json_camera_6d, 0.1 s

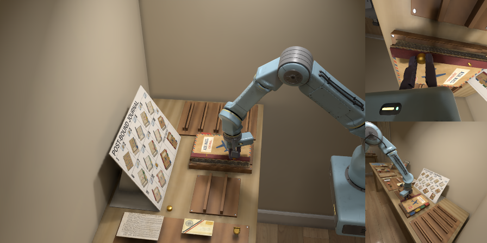R 190 131 1745, 5 80 60, -97 18 -15, 18. Base. Camera 1240, -5 -79 -61
{"arm": {"position": [0.190, 0.131, 1.745], "rotation": [0.223, 0.579, -0.784, -0.973, 0.176, -0.146], "gripper": 0.018}, "base": [0.000, 0.000, 0.000]}

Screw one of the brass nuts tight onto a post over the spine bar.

{"arm": {"position": [0.190, 0.128, 1.748], "rotation": [-0.277, 0.592, -0.757, -0.959, -0.129, 0.251], "gripper": 0.000}, "base": [0.000, 0.000, 0.000]}
